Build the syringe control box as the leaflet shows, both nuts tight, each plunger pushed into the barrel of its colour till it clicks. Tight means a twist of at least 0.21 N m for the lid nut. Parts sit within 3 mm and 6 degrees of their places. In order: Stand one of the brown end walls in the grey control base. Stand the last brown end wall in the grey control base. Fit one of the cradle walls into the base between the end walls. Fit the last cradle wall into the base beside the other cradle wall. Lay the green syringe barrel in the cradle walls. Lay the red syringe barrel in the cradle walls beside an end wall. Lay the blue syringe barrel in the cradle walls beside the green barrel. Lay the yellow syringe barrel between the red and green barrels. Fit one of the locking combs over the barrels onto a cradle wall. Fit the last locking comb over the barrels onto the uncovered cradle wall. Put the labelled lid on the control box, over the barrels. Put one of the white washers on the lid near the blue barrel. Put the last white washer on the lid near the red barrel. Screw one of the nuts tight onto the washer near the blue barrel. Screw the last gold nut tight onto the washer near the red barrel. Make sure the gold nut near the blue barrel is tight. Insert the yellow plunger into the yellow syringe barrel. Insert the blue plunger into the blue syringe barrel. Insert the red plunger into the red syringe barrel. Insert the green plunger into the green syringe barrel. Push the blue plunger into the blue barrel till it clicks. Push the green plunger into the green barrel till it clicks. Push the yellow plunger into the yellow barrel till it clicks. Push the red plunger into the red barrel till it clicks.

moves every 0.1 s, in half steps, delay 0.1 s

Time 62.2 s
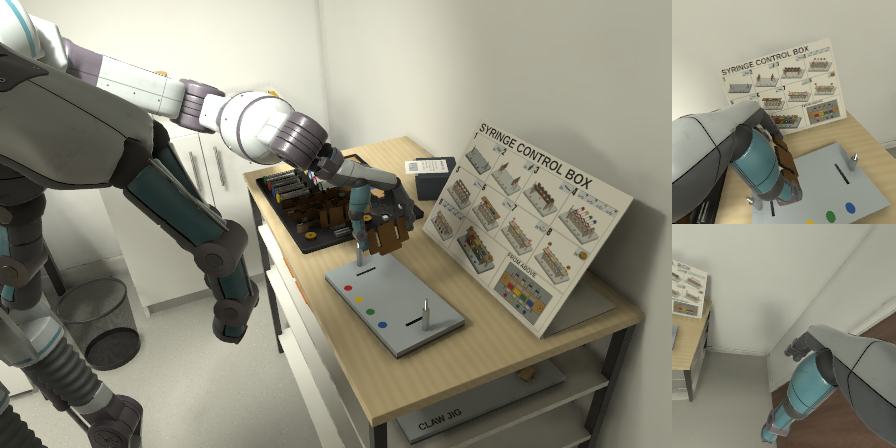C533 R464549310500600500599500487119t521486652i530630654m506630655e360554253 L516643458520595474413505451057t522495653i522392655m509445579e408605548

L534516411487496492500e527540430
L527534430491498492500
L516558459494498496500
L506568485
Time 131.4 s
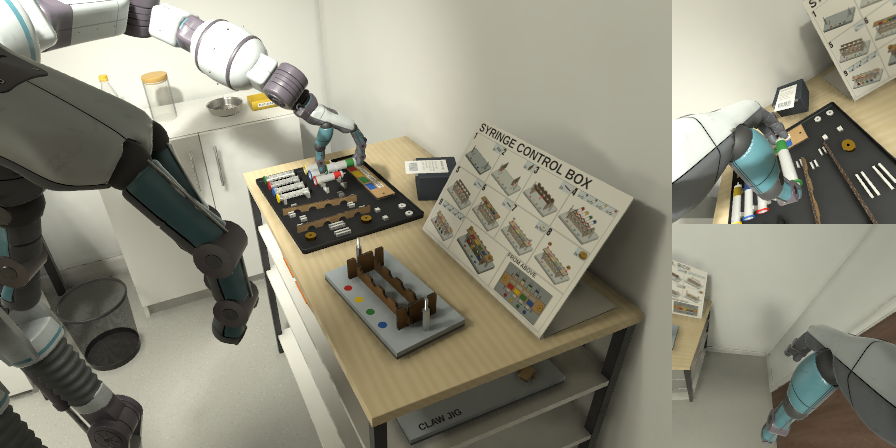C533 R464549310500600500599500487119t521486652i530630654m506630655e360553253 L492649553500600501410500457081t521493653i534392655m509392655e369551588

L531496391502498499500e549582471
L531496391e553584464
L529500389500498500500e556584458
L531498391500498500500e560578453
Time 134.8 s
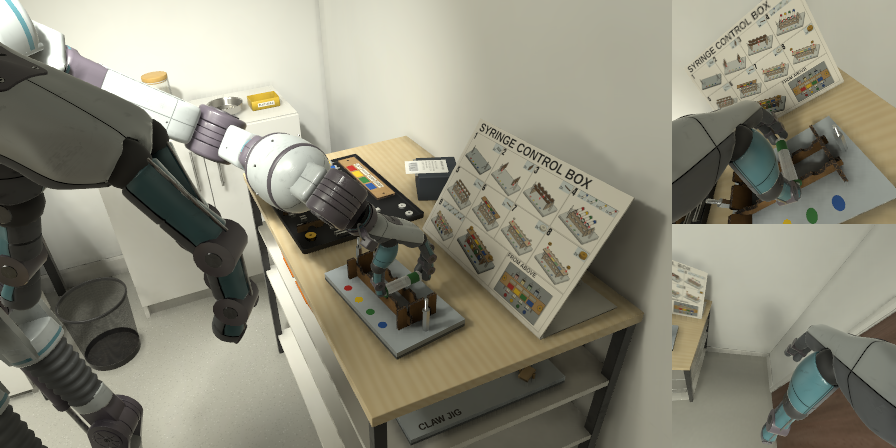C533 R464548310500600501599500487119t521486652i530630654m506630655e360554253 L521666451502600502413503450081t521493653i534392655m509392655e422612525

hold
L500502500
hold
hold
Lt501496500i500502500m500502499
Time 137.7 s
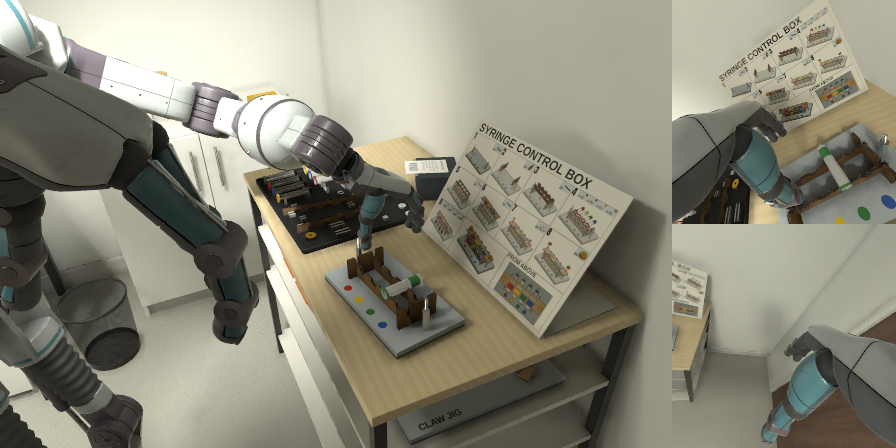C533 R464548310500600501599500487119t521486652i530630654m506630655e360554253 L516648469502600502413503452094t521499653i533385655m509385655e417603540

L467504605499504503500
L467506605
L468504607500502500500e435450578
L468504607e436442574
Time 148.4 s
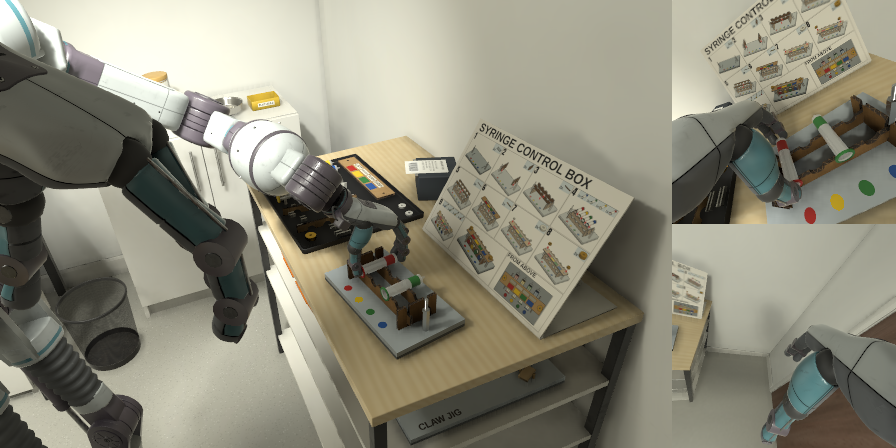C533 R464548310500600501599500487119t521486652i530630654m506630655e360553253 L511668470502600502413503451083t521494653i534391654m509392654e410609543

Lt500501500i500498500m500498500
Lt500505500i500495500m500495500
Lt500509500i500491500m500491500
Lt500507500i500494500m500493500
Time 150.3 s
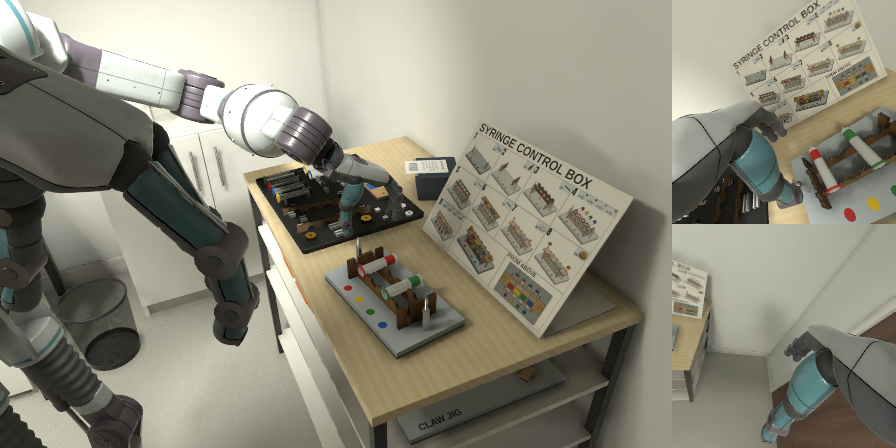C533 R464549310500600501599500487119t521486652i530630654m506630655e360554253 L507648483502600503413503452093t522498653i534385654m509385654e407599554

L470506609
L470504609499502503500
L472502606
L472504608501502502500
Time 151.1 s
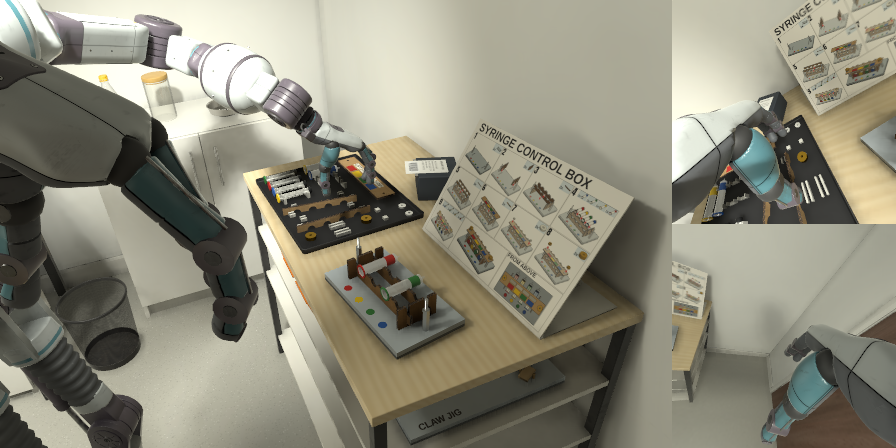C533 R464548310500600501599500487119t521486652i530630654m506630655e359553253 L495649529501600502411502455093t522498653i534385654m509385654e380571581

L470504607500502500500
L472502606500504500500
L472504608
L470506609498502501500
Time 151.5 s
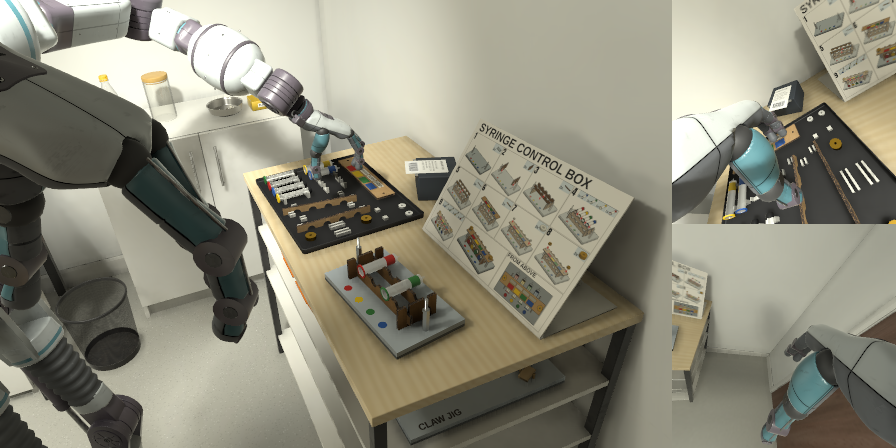C533 R464548310500600501599500487119t521486652i530630654m506630655e359553253 L489650551501600502410502457093t522498653i534385654m509385654e370553588

L470506609
L472504608500502500500
L470504607
L470504607500502500500
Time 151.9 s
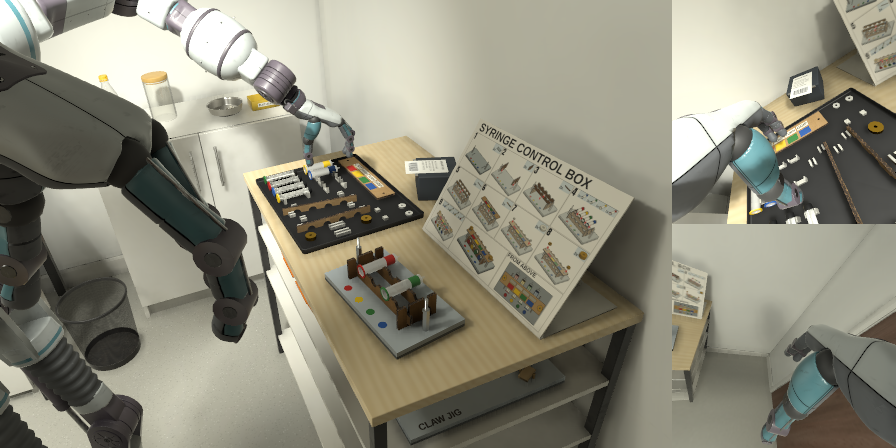C533 R464548310500600501599500487119t521486652i530630654m506630655e359553253 L483651574501600501409501458093t522498653i534385654m509385654e364538590

L471506604499502503500
L475510597
L483524569500500500500
L490538541
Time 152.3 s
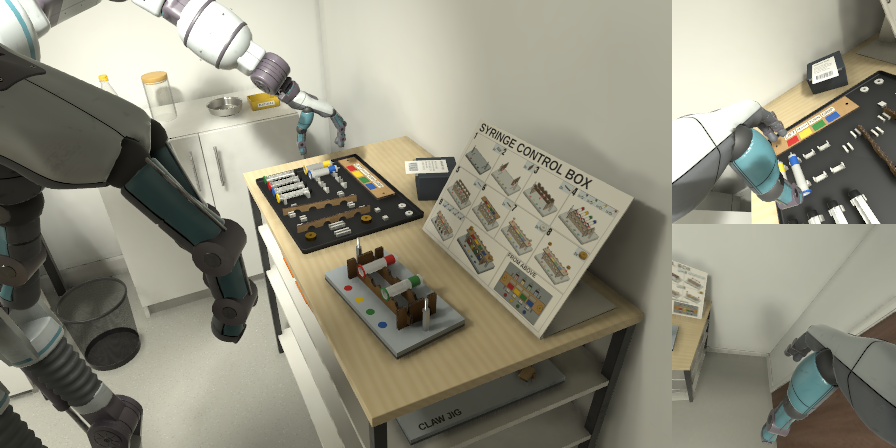C533 R464548310500600501599500487119t521486652i530630654m506630655e359553253 L477653595500600501409500459093t522498653i534385654m509385654e362529590

L497536516
L500524506
L500514500
L500508500
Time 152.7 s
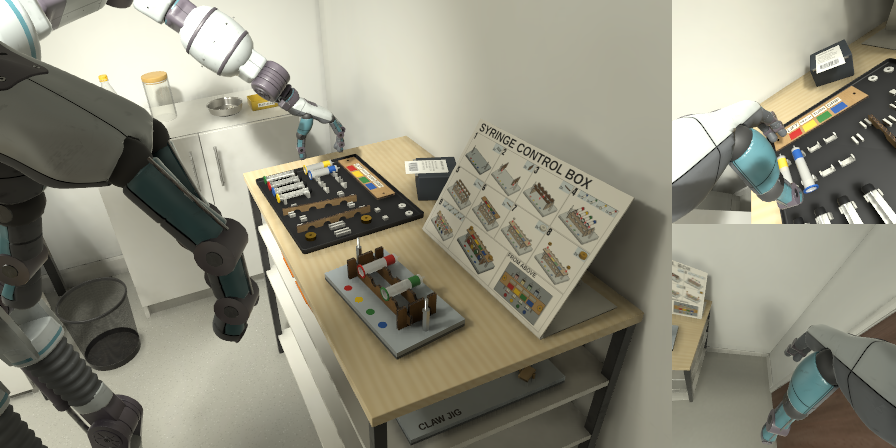C533 R464548310500600501599500487119t521486652i530630654m506630655e359553253 L476659598500600501409500459093t522498653i534385654m509385654e363532590

hold
hold
L500500500500502500500
hold
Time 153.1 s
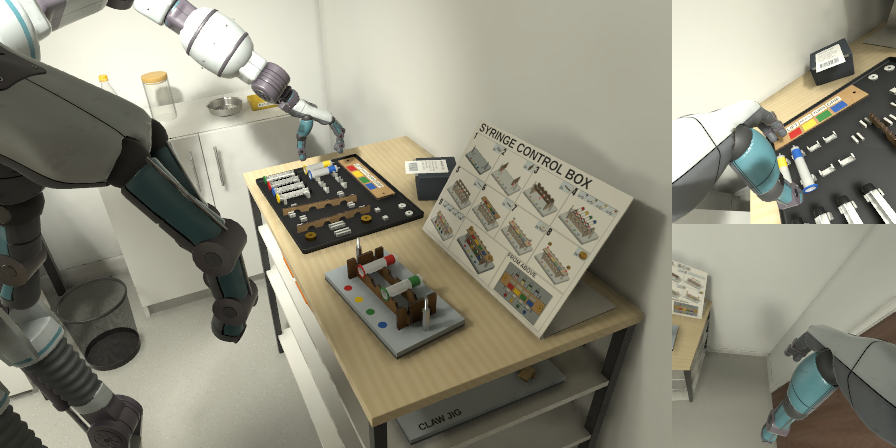C533 R464548310500600501599500487119t521486652i530630654m506630655e360553253 L476660598500600501409500459093t522498653i534385654m509385654e363533590

hold
hold
L501512496
L502524493
L503540491
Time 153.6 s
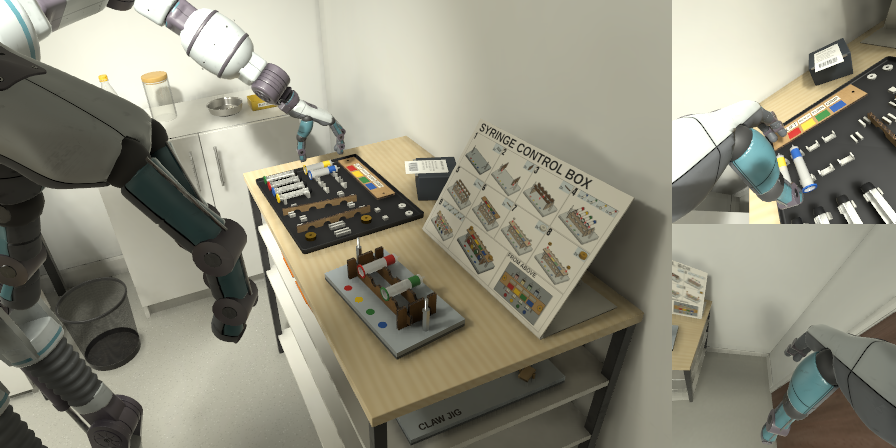C533 R464548310500600501599500487119t521486652i530630654m506630655e360553253 L476661598500600501408500460093t522498653i534385654m509385654e363534590

L504546492
L502546493
L501538497
L502526499
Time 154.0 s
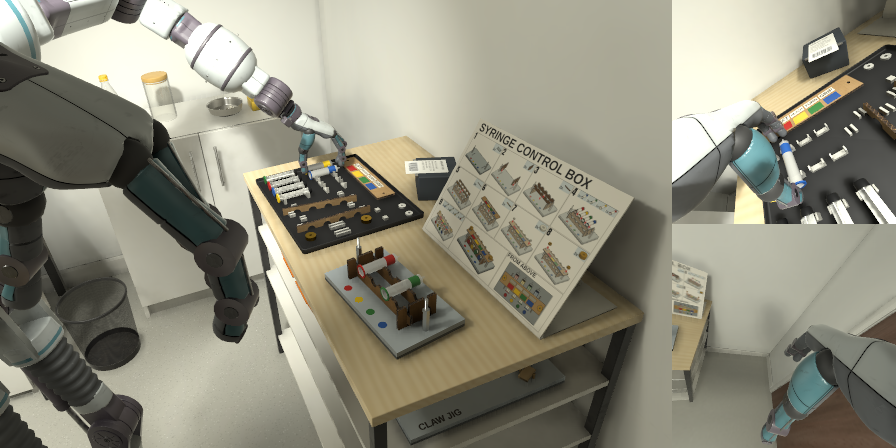C533 R464548310500600501599500487119t521486652i530630654m506630655e360553253 L477671597500600501408500460093t522498653i534385654m509385654e364542590

L500518500
hold
hold
hold
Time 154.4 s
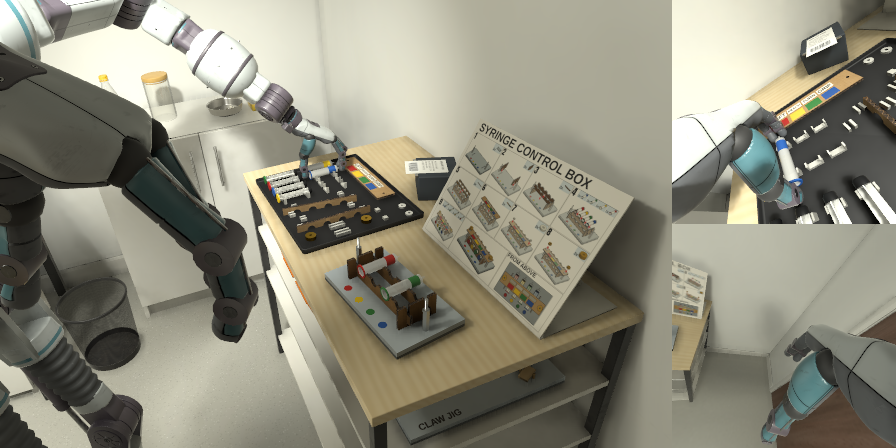C533 R464548310500600501599500487119t521486652i530630654m506630655e360553253 L477674597500600501408500460093t522498653i534385654m509385654e365545590

Lt500495500i500504500m500504500
Lt500493500i500506500m500505500
Li500506500m500505500
Lt500494500i500506500m500505500
Lt500499500i500501500m500505500
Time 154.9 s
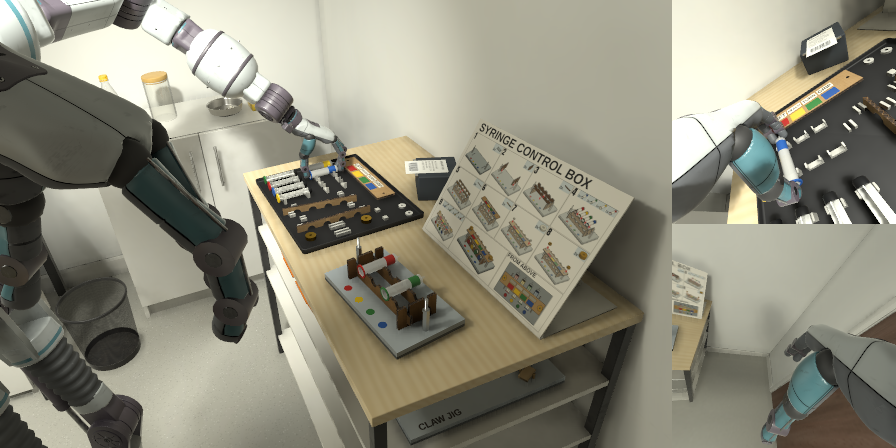C533 R464548310500600501599500487119t521486652i530630654m506630655e360553253 L477674597500600501408500460084t522494653i534390654m509389654e365545590

Lt500496500i500502500m500501500
Lt500492501i500503501m500501500
Lt500488501i499505501m500503500
hold
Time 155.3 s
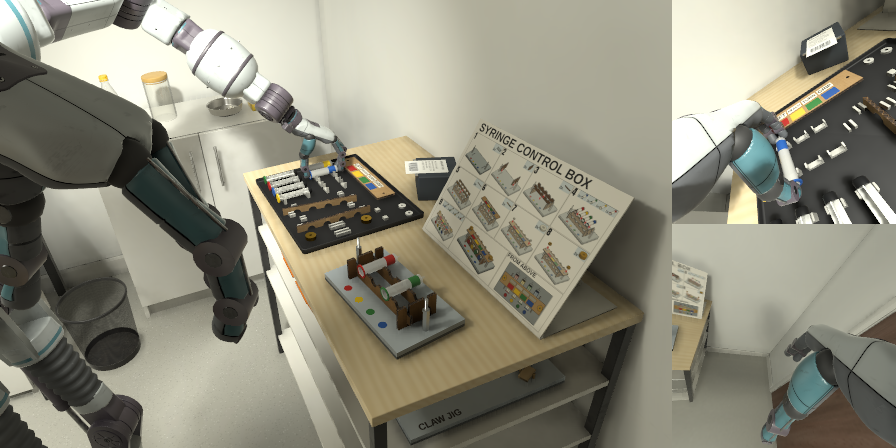C533 R464548310500600501599500487119t521486652i530630654m506630655e360553253 L477674597500600501408500460082t522492653i534390655m509390654e365545590

L500502500i499506500m500505500
Li500507500
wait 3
L500490500
L500480500
L500466500
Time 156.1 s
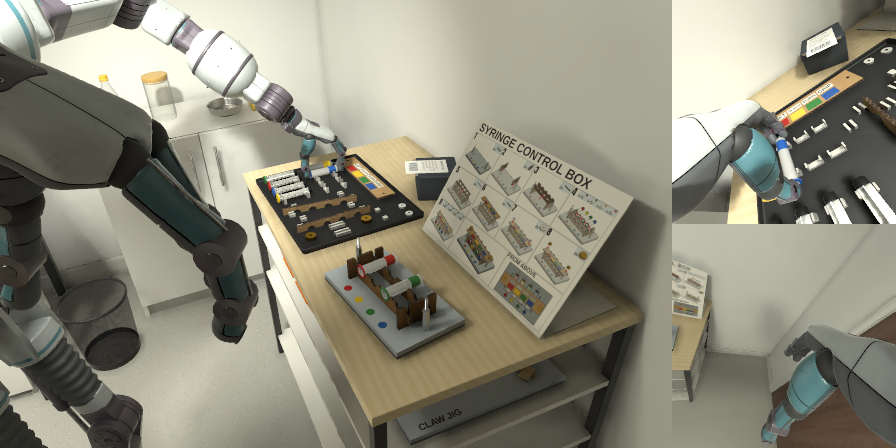C533 R464549310500600501599500487119t521486652i530630654m506630655e360553253 L477673596500600501408500460081t521492653i534390655m509390655e365545590

L499456498
L501436497
L502420493
L510418467
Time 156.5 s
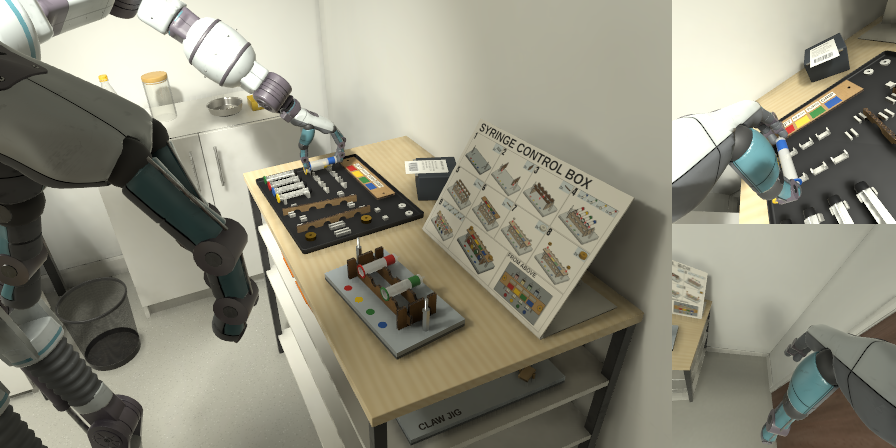C533 R464548310500600500599500487119t521486652i530630654m506630655e360553253 L477664596500600501408501460081t521492653i534390655m509390655e364537590

L521430434500498500500
L528460407
L533484395499498503500
L537498389499498503500
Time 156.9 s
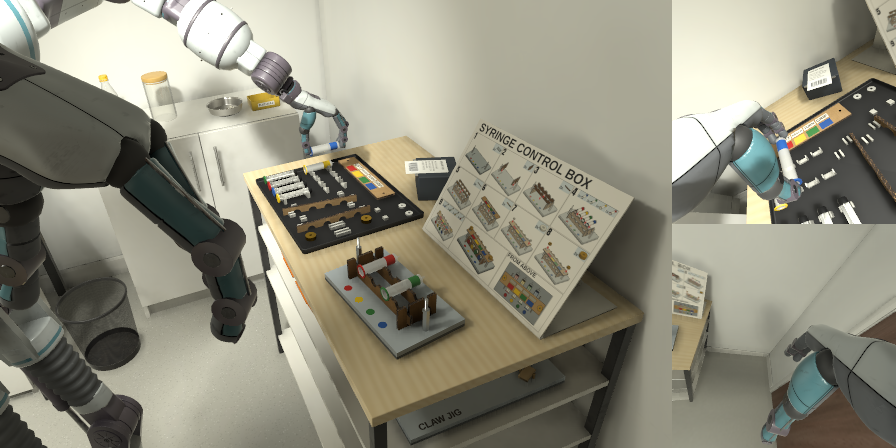C533 R464548310500600501599500487119t521486652i530630654m506630655e360553253 L481649584501600502409501459081t521491653i534390655m509390655e362531590

L537498389500498500500
L537498387500498500500
L535498388
L537498387500498500500e541588482
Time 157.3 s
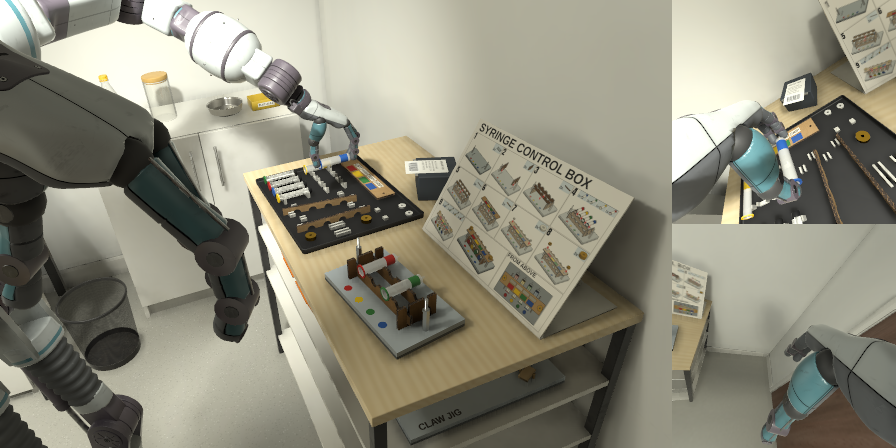C533 R464548310500600500599500487119t521486652i530630654m506630655e360553253 L488649561500600501410500457081t521491653i534390655m509390655e367545589

L537498389
L537496389
L535496389500498500500t502491500i499506500
L535498389
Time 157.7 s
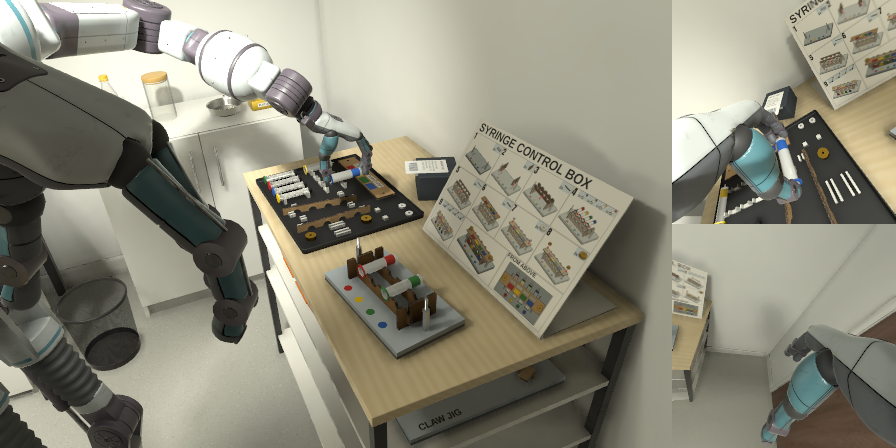C533 R464548310500600500599500487119t521486652i530630654m506630655e360554253 L495649537500600501410500456081t521491653i534390655m509390655e376564585

L535500388502498499500
L537498387502498499500e567580442
L537498387500498500500e572570436
L537498389500498500500e570566431
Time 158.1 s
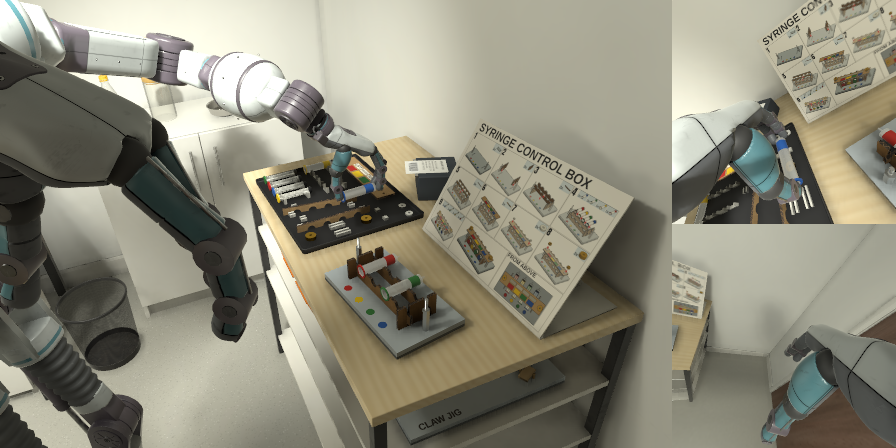C533 R464548310500600500599500487119t521486652i530630654m506630655e360554253 L503648514500600501411500455081t523492653i534390655m509390655e389582574

L535498388e570562424
L535498389500498500500e571556420
L535498389t499491500e570548418
L535500388502498499500e569544414
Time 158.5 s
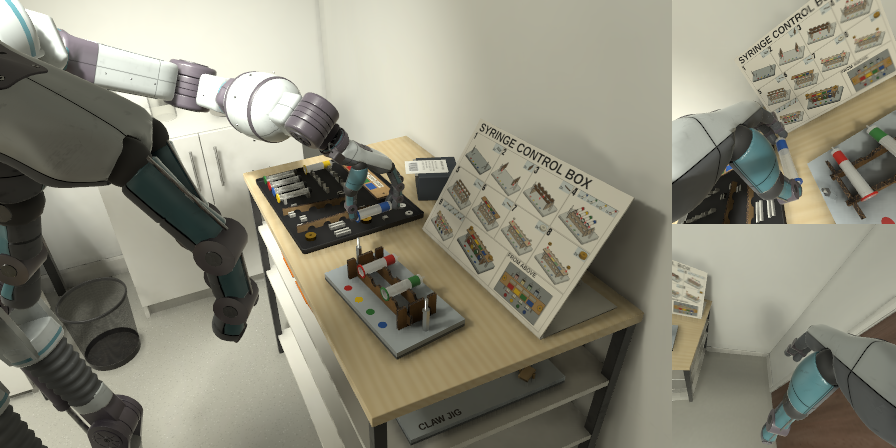C533 R464548310500600500599500487119t521486652i530630654m506630655e360553253 L511648490500600501412500453081t523492653i534390655m509390655e404595559

L537496389e567536410
L537498387500498500500e564532407
L537496387e561526404
L535498388500498500500e559520403
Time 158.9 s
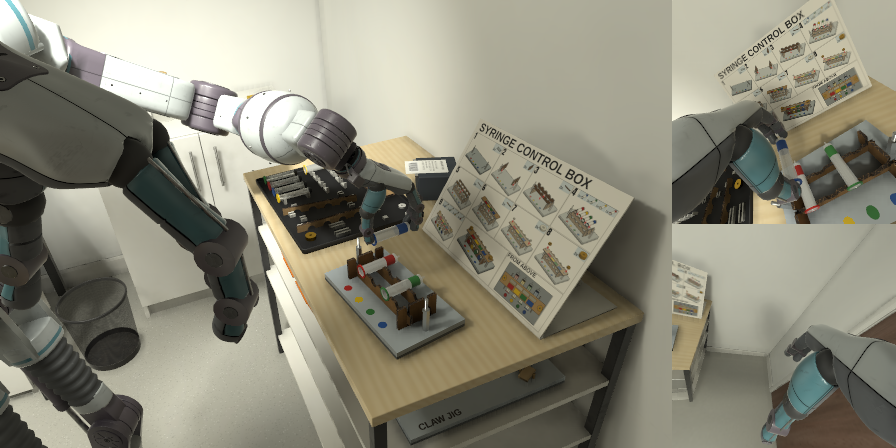C533 R464548310500600500599500487119t521486652i530630654m506630655e360553253 L518647467499600501412500452081t522492653i534390655m509390655e418603540

L535500394e553514405
L528520411501498497500e538516418
L520544432
L510560465
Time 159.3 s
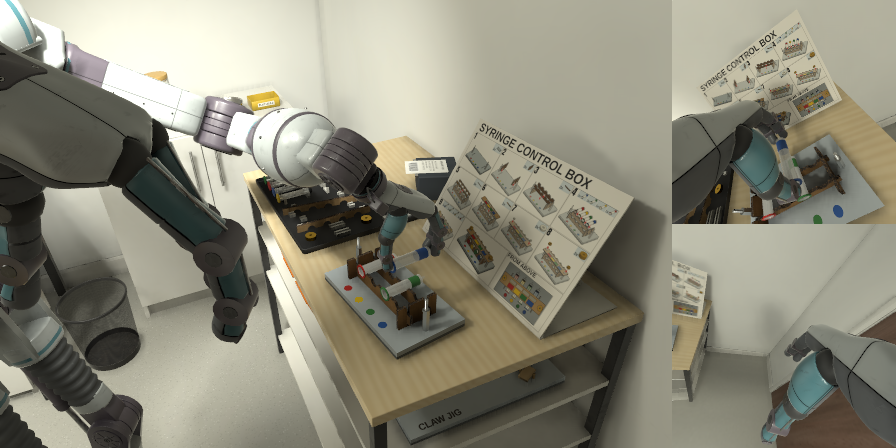C533 R464548310500600500599500486119t521486652i530630654m506630655e360553253 L525648445499600501413500451081t522492653i534390655m509390655e429607520

L505556490
L501544502
L499532503
L499516503
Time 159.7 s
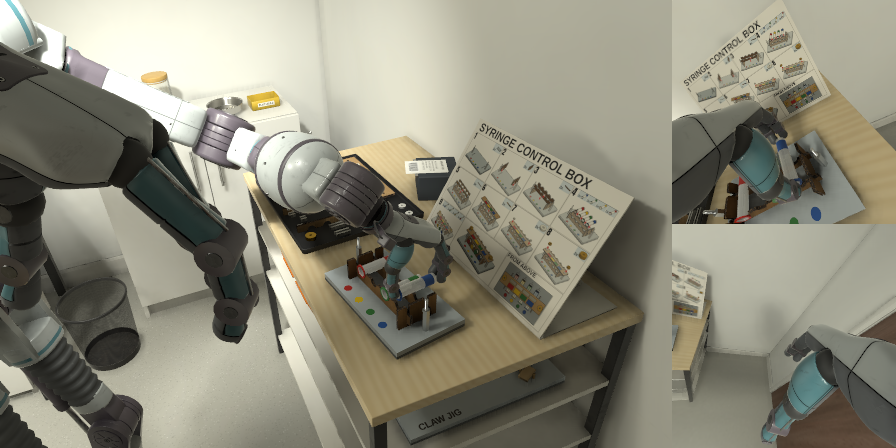C533 R464548310500600500599500487119t521486652i530630654m506630655e360554253 L526660440499600502413500450081t522492653i534390655m509390655e428611514

L500510500
L500504500
hold
hold
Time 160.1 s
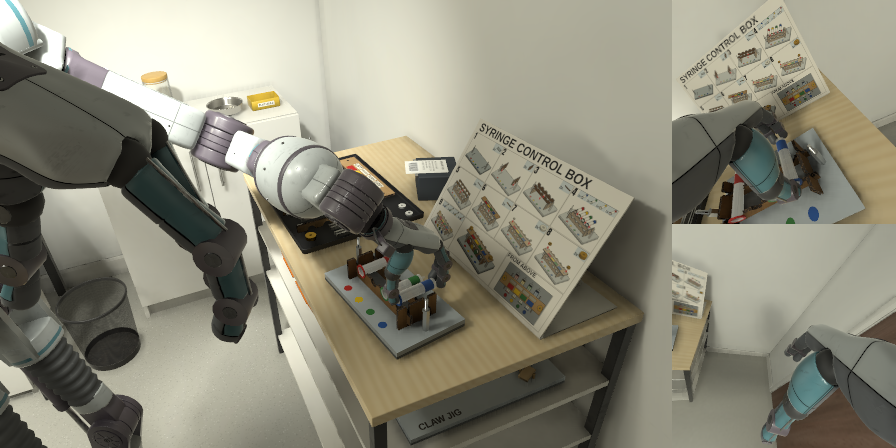C533 R464548310500600501599500487119t521486652i530630654m506630655e360554253 L527662440500600501413501451081t522492653i534390655m509390655e428612514

hold
hold
L498510501501502497500
L497518503
L497522503501502497500
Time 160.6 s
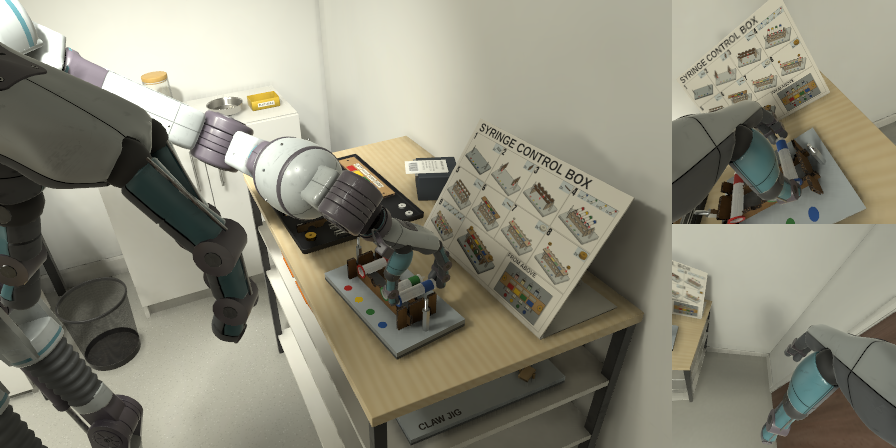C533 R464548310500600501599500487119t521486652i530630654m506630655e360553253 L526663440501600502413502451081t522492653i534390655m509390655e427612515

L503518501e499500503
L503516501
L503510501
L500506500
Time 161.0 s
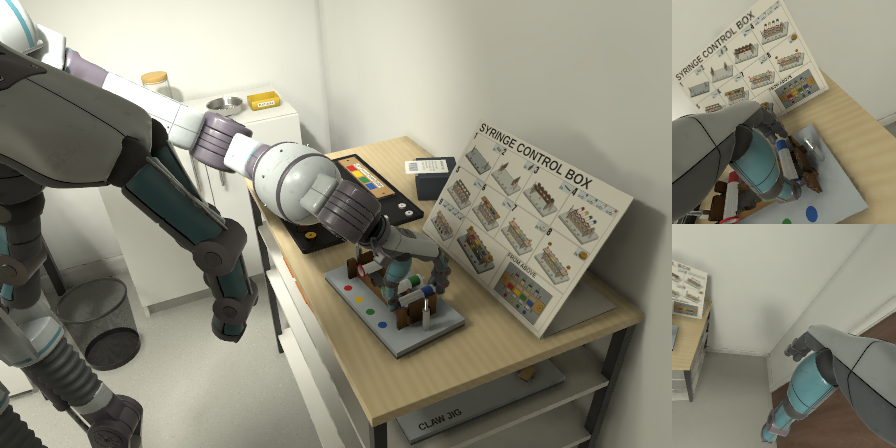C533 R464548310500600500599500487119t521486652i530630654m506630655e360554253 L526667441502600502412503452081t522492653i534390655m509390655e427613515

hold
hold
Lt501493500i499505500m500503500
Lt500498500i500502500m500501500
Lt500501500i500499500m500499500
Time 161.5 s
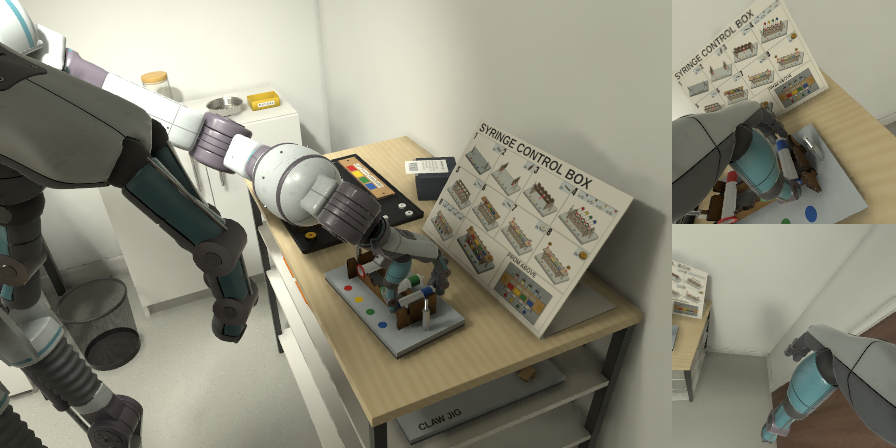C533 R464548310500600501599500487119t521486652i530630654m506630655e360554253 L526668441502600502412503452081t522492653i534390655m509390655e426613515

hold
Li500499500m500499500
Lt500501500i500499500m500499500
Lt500503500i500497500m500497500
Lt500508500i500493500m500493500
Lm500494500
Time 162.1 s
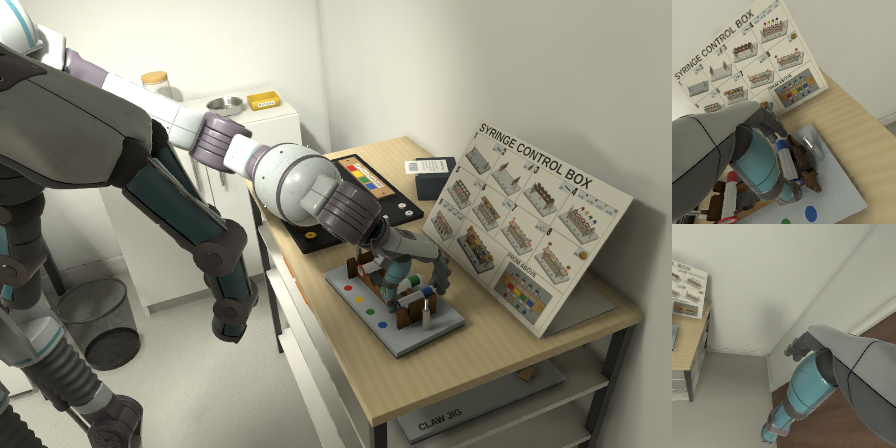C533 R464548310500600501599500487119t521486652i530630654m506630655e360554253 L526668441502600502412503452088t521495653i534387655m509387655e426613515

Li500497500m500497500
hold
hold
L500488500t500497500i500503500m500503500
L500476500i500501500m500501499
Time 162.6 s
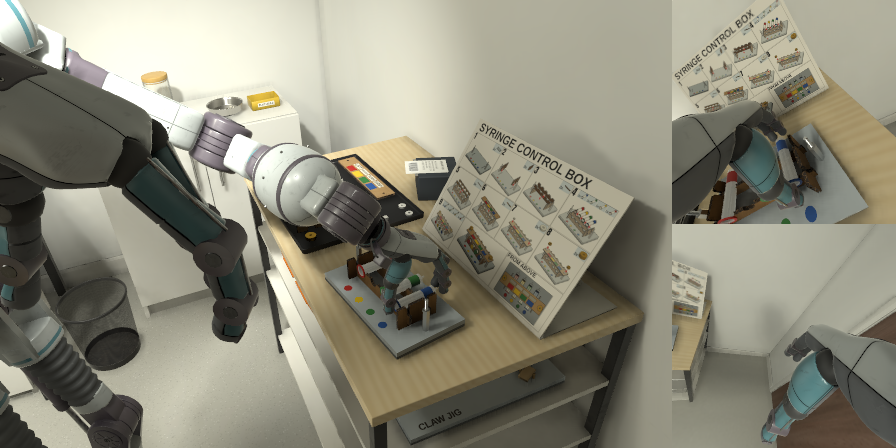C533 R464548310500600501599500487119t521486652i530630654m506630655e360554253 L526667441502600502412503452099t521502653i534382655m509382655e426613515

L500460500t500493501i499503501m500503500
L499448503t500499500i499500500m501500500
L496428512i500502500m500501500e512474517
L490418528e509468533
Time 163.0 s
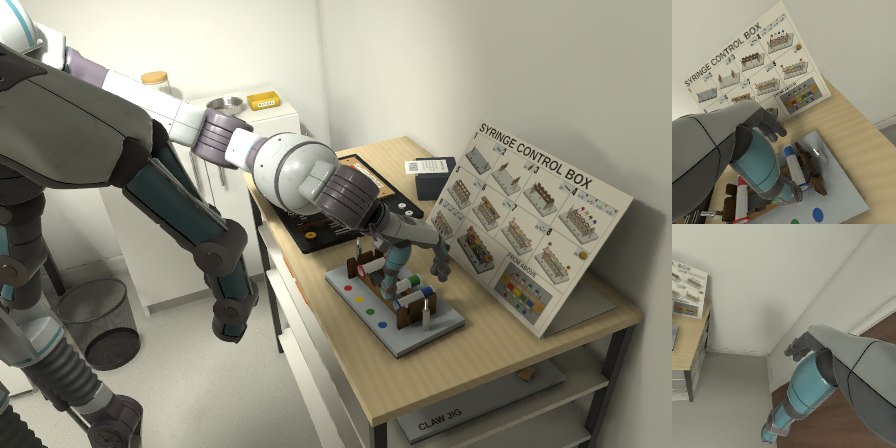C533 R464548310500600501599500487119t521486652i530630654m506630655e360554253 L526658441502600502412503452092t522497654i533385655m509385655e427612516

L482438561e488472559
L471474592e464480583
L463498611501502502500e448482597
L463500613e441480597
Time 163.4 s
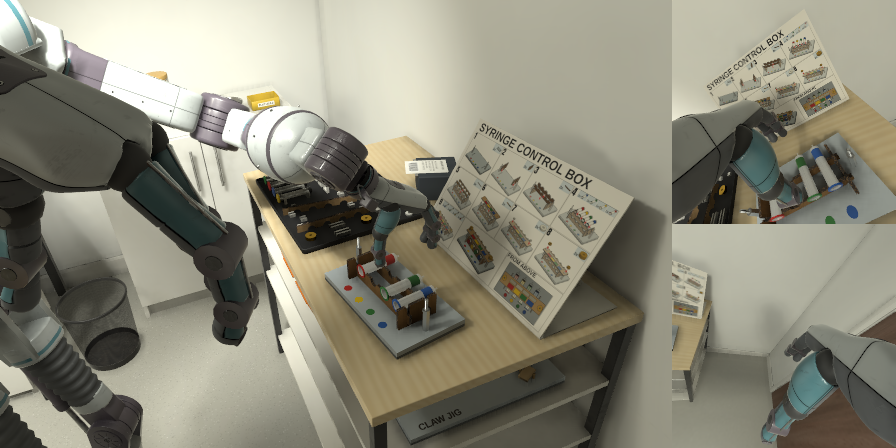C533 R464549310500600501599500487119t521486652i530630654m506630655e360553253 L522648455502600502412503452092t521498653i534386655m509385654e425606528

L465502611499502503500e440474593
L464504609e437468590
L464504609501502502500e434464587
L464504609e433458585
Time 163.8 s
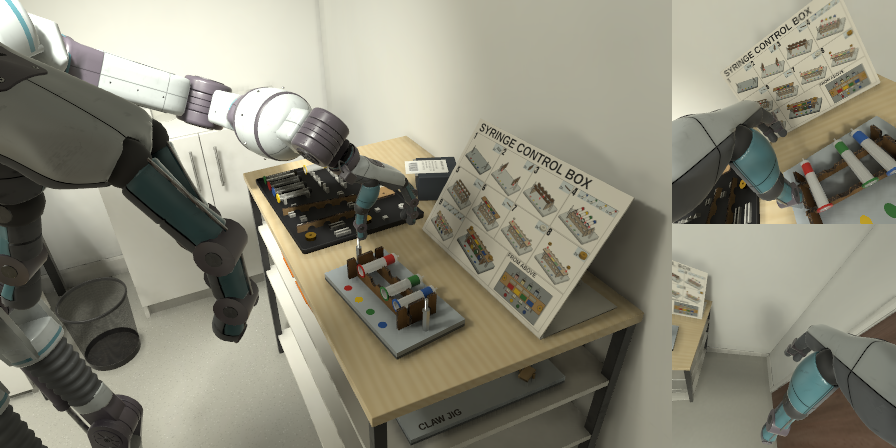C533 R464548310500600501599500487119t521486652i530630654m506630655e360554253 L514648479502600502412502453092t521498653i534386655m509385654e412601548

L462504609
L462506609498502501500
L466502608498502501500
L465504611
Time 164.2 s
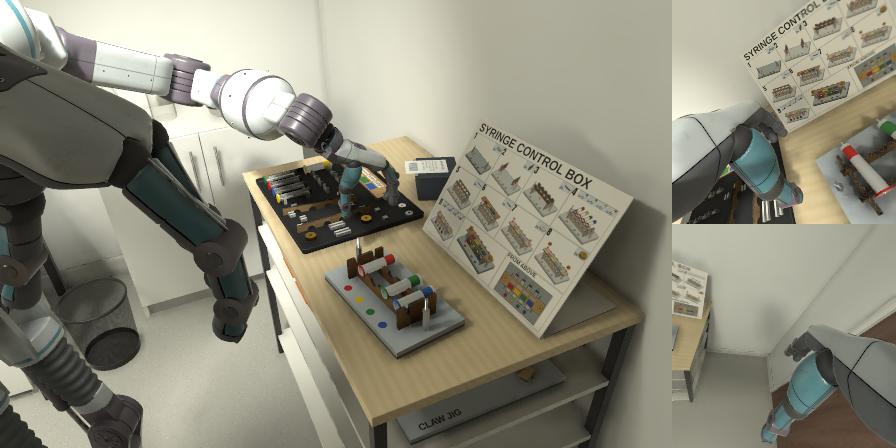C533 R464548310500600501599500487119t521486652i530630654m506630655e360554253 L507649502502600502411502455092t521498653i534386655m509385654e398591565

L464502609501502502500e435424564
L464502609e438416560
L464502609498502501500
L462508609
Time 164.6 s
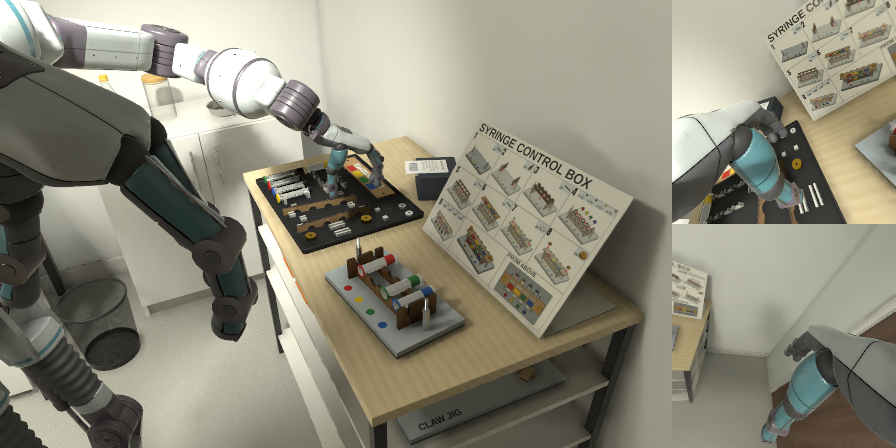C533 R464548310500600501599500487119t521486652i530630654m506630655e359553253 L499649525501600502410502456092t521498653i534386655m509385654e384576578

L467500610
L465502611500502500500
L462504609
L464504609
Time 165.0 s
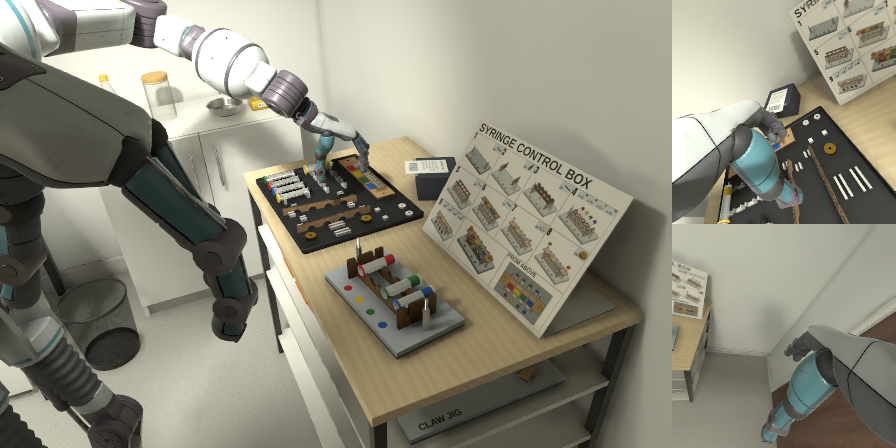C533 R464548310500600501599500487119t521486652i530630654m506630655e360554253 L491650548501600502410502457092t521498653i534386655m509385654e372558587

L466504608498502501500
L464504609
L463502611
L465502611
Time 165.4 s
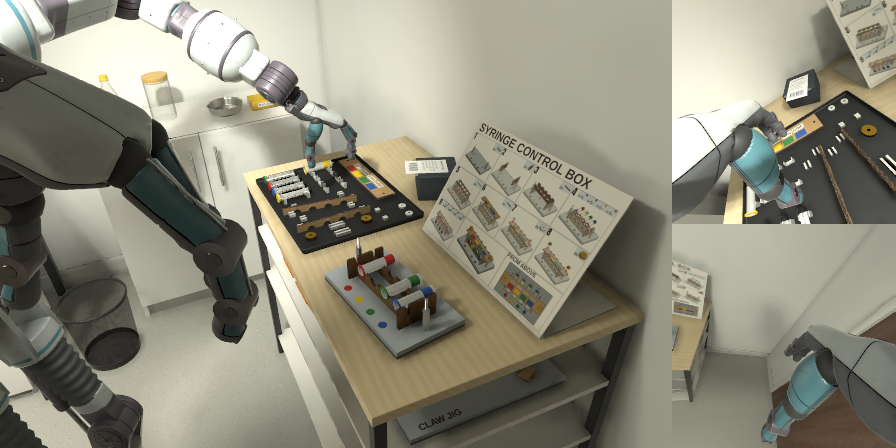C533 R464548310500600501599500487119t521486652i530630654m506630655e360554253 L484651571501600501409501458092t521498653i534386655m509385654e365540590

L464504609500502500500
L464504609
L465506606501502502500e485466499
L467508599
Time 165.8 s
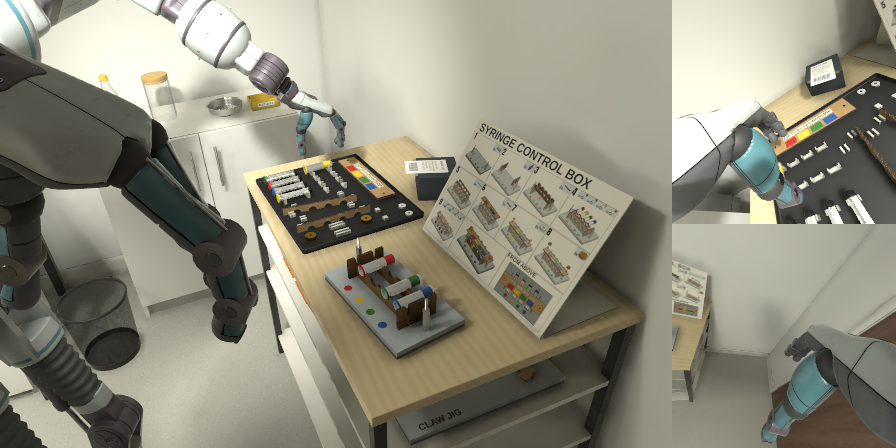C533 R464548310500600501599500487119t521486652i530630654m506630655e360554253 L476651594500600501409501460092t521498653i534386655m509385654e362528590

L476524575
L484536547500500500500
L492538521
L500526506
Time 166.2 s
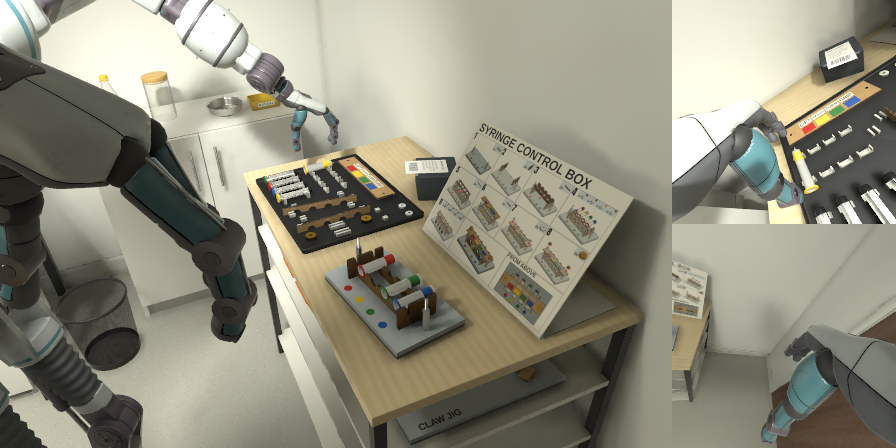C533 R464548310500600501599500487119t521486652i530630654m506630655e360554253 L471657608500600501408500460092t521498653i534386655m509385654e361527590

L502516499
hold
L500502500
hold
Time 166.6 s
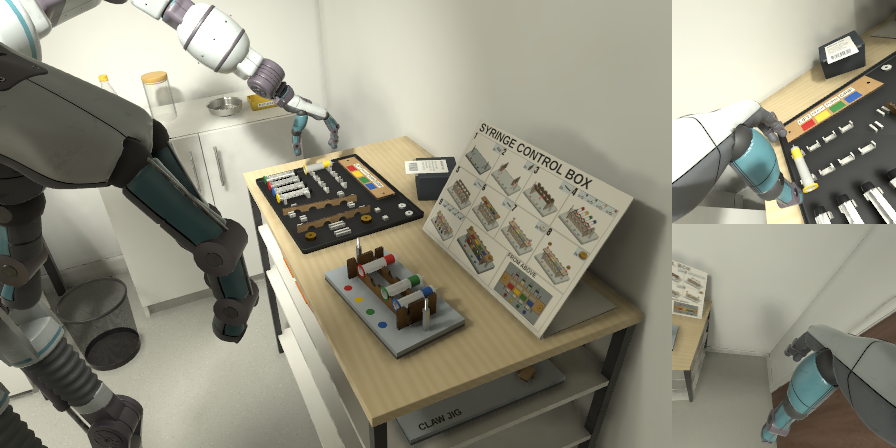C533 R464548310500600501599500487119t521486652i530630654m506630655e360554253 L472660608500600501408500460092t521498653i534386655m509385654e362530590

hold
hold
L501512497
L504524492
L503540491500498500500
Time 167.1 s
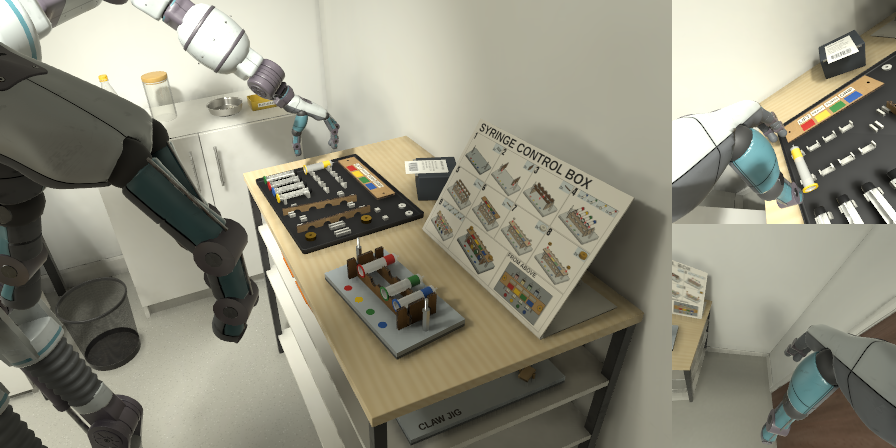C533 R464548310500600501599500487119t521486652i530630654m506630655e360554253 L472661608500600501408500460092t521498653i534386655m509385654e362531590

L504546492
L503546495
L501538497
L500528500
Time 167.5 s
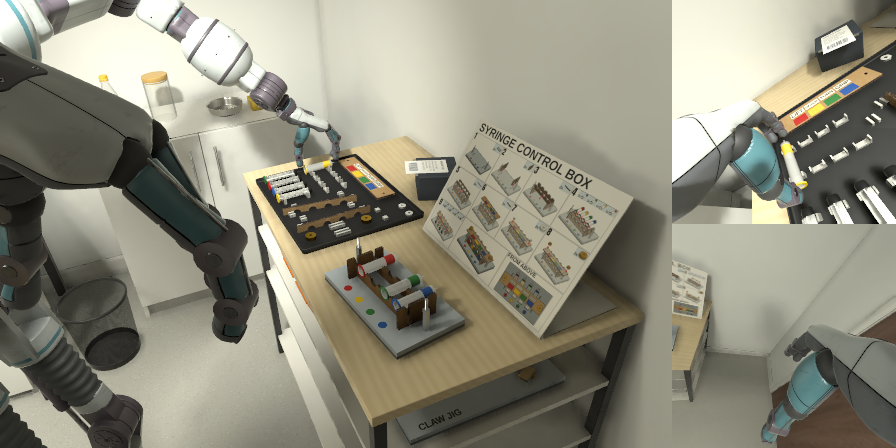C533 R464548310500600501599500487119t521486652i530630654m506630655e360554253 L472670606500600501409500459092t521498653i534386655m509385654e364538590

L500518500
L502508499
hold
L500500500
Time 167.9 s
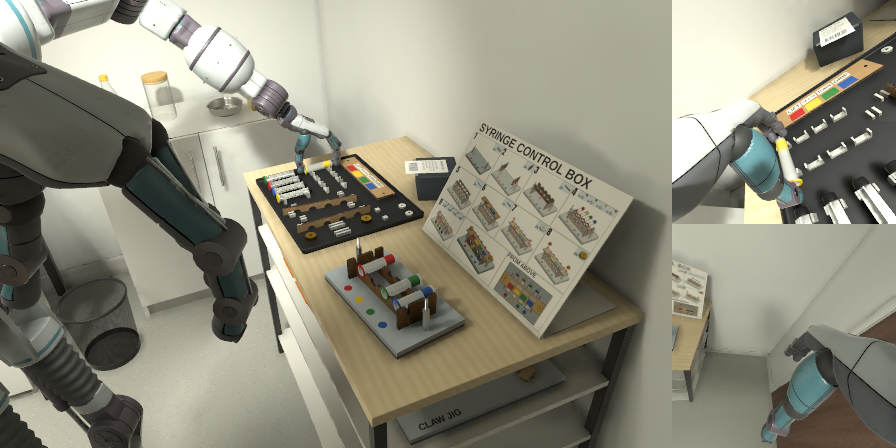C533 R464548310500600501599500487119t521486652i530630654m506630655e360554253 L472674606500600501409500459092t521498653i534386655m509385654e364542590

hold
Lt500499500m500502500
Lt500495500i500504500m500505500
hold
Lt500495500i500504500m500505500
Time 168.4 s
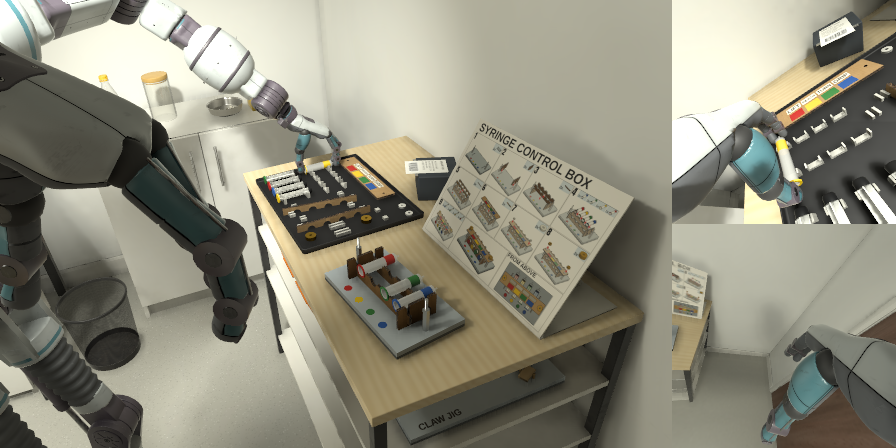C533 R464548310500600501599500487119t521486652i530630654m506630655e360554253 L472674606500600501409500459087t521496653i534388655m509388654e364542590

Lt500496500i500504500m500505500
Lt500501500m501500500
Lt500498500i500499500m500501500
Lt500493500i500501500m500502500
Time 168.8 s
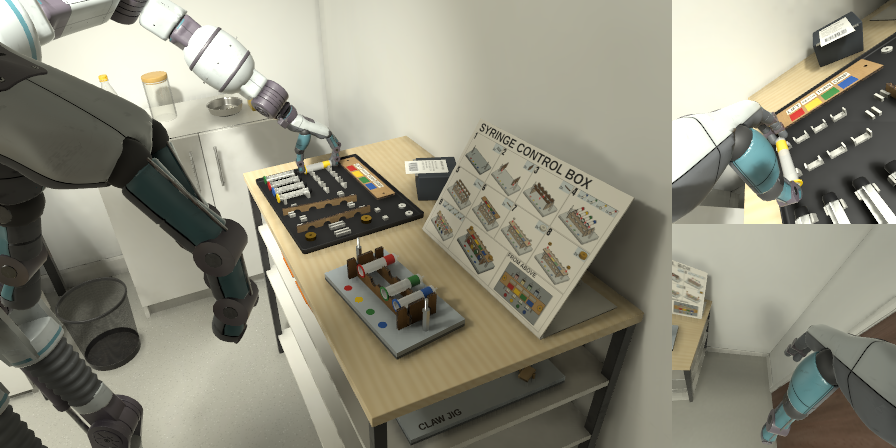C533 R464548310500600501599500487119t521486652i530630654m506630655e360554253 L472674606500600501409500459084t522495653i534391655m509390654e364542590

Lt500489500i499502500m500504500
Li499504500
Lt500491500i499506500m500507499
Li500506500
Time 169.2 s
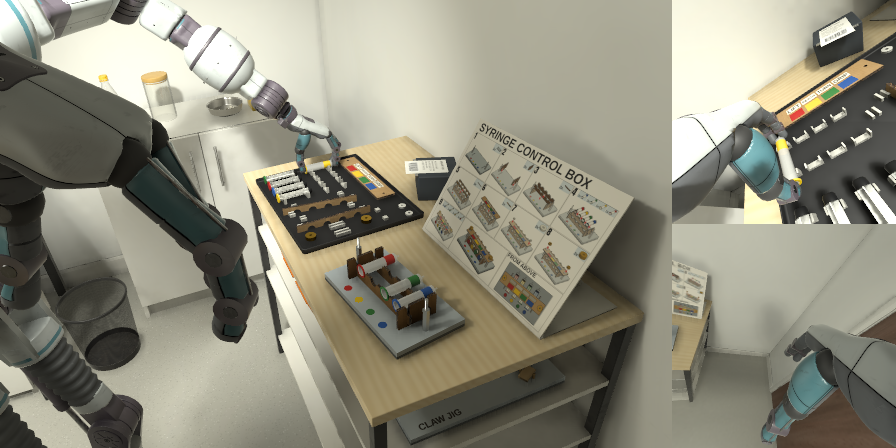C533 R464548310500600501599500487119t521486652i530630654m506630655e360554253 L473674606500600501409500459081t521492653i534390655m509390655e364542590

hold
Lt500491500
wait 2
L500490500
L500478500
